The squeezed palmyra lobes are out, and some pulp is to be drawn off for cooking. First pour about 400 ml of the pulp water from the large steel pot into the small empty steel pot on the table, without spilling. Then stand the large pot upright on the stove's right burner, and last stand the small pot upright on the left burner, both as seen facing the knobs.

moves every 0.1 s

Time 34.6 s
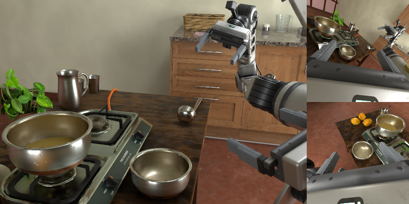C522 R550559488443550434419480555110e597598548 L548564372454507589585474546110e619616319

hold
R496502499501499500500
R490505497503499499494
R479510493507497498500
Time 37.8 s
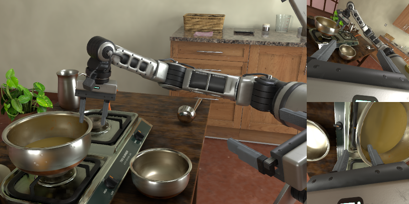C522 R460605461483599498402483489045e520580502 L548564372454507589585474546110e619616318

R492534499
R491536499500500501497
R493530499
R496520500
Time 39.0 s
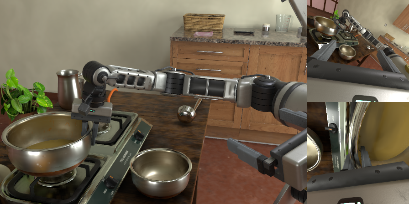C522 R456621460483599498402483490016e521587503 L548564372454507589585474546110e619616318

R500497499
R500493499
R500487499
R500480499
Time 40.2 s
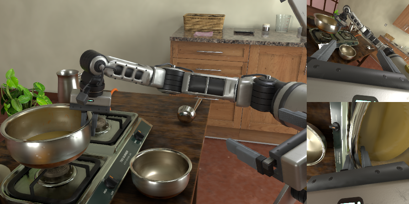C522 R456613460485599499402485489016e520583500 L548564372454507589585474546110e619616318

R499494499498500508500
R502495499
R505494498499502506500
R510494495499504506500
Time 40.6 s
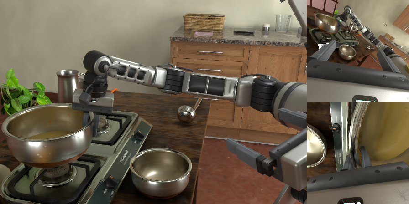C522 R458613460483599499402483492016e520584502 L548564372455507589585474546110e619616318

R516493493499505506500
R524492491499507504500
R530490488499509502500
R537488484499511500500e500494502
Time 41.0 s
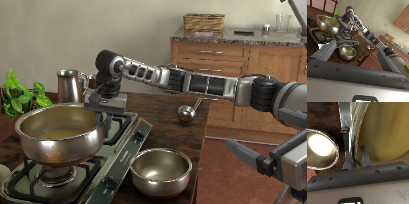C522 R469611455486599500401486504016e521585505 L548564372455507589585474546110e619616319

R542485482499513499500e501485502
R545483481498514498500e502480503
R547482481497514497500e503478503
R547482480497515496500e503476501
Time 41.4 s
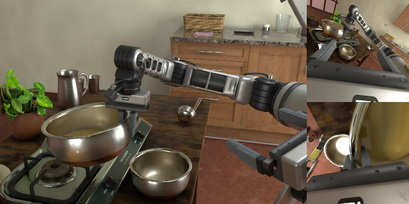C522 R489606447498600499403498526016e522578506 L548564372455507589585474546110e619616318

R547481479498515496500e503476499
R545481479497515496500e502479496
R543481479497515496500e501486496
R541481480496515495500e500490495
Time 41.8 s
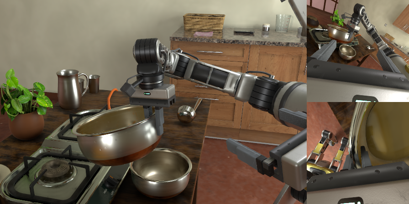C522 R508600437511599492413514548016e523571506 L548564372455507589585474546110e619616319

R540481480496514495500e500490495
R538483481496514496500e501492498
R535485483495514496500e501494498
R532488485495513496500e502495502
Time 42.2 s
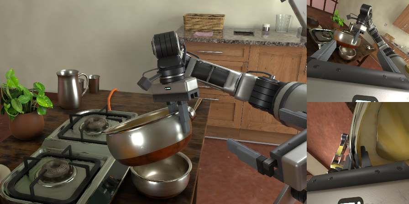C522 R525595429521595477428530563016e524570507 L548564372455507589585474546110e619616319

R530492487495512496500e502497503
R526496489496510496500e502499504
R521499491496509497500
R516500493497507498500
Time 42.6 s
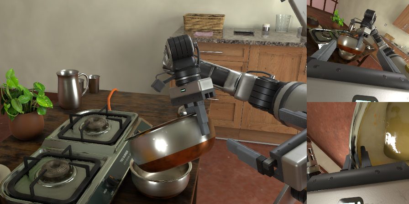C522 R535595424525589463442545569016e525571510 L548564372455507589585474546110e619616319

R512500496498505499500
R507500498500503500500
R503500500501502501500
R501498501
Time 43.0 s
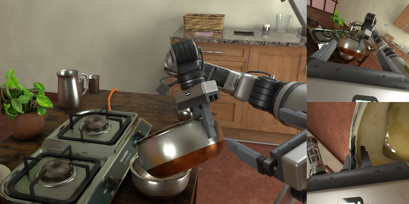C522 R538596422527587458447550569016e527573513 L548564372454507589585474546110e619616319

hold
R499496501505500503500
R499497501505500502500
hold
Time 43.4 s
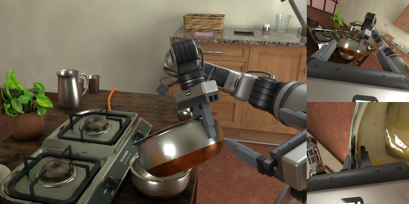C522 R538596422528587460448549570016e526573512 L548564372454507589585474546110e619616319

R500497502504500502500
hold
hold
hold
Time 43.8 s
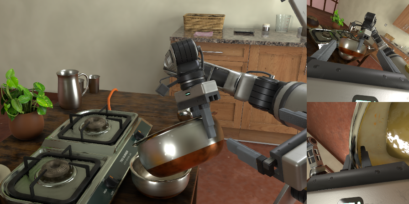C522 R538596422528587460448548570016e526573512 L548564372454507589585474546110e619616319

hold
R500497501504500502500
hold
hold
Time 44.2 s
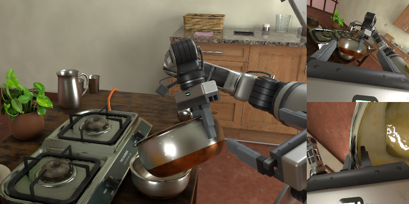C522 R538596422529588461448548571016e526572511 L548564372454507589585474546110e619616319

hold
hold
hold
hold
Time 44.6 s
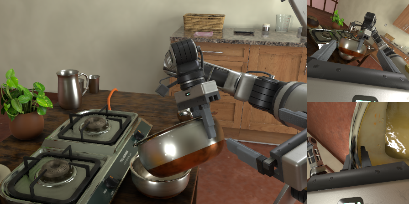C522 R538596422528588461448548571016e526572511 L548564372454507589585474546110e619616319

hold
hold
hold
hold
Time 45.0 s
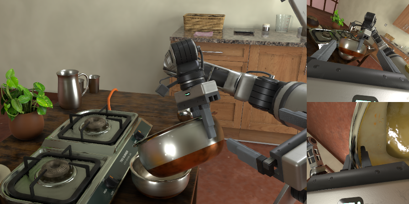C522 R538596422528588461448548571016e526572511 L548564372454507589585474546110e619616319

hold
hold
hold
hold
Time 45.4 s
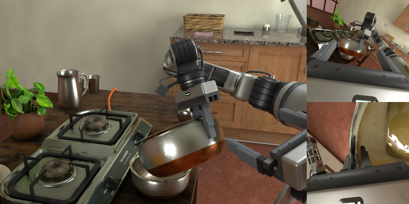C522 R538596422528588461448548571016e526572511 L548564372454507589585474546110e619616319

hold
hold
hold
hold
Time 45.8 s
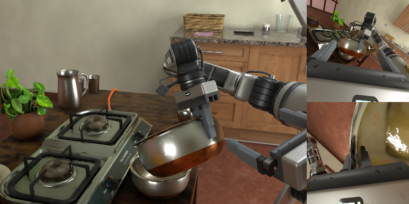C522 R538596422528588461448548571016e526572511 L548564372454507589585474546110e619616319

hold
hold
hold
hold
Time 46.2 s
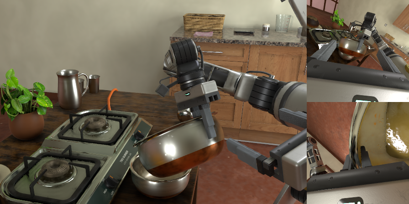C522 R538596422528588461448548571016e526572511 L548564372454507589585474546110e619616319

hold
hold
hold
hold
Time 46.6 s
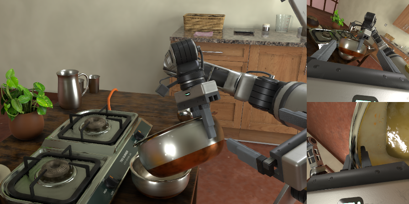C522 R538596422528588461448548571016e526572511 L548564372454507589585474546110e619616319

hold
hold
hold
hold
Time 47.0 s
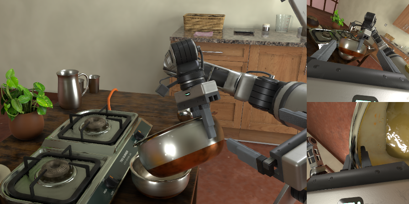C522 R538596422528588461448548571016e526572511 L548564372454507589585474546110e619616319

hold
hold
hold
hold
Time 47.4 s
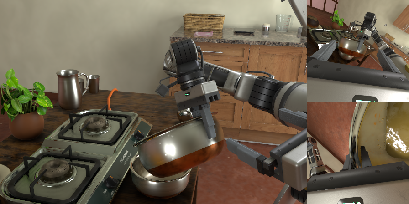C522 R538596422528588461448548571016e526572511 L548564372454507589585474546110e619616319

hold
hold
hold
hold
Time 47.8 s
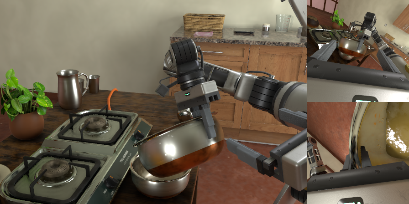C522 R538596422528588461448548571016e526572511 L548564372454507589585474546110e619616319

hold
hold
R499496502502500502500
R498494503501500502500
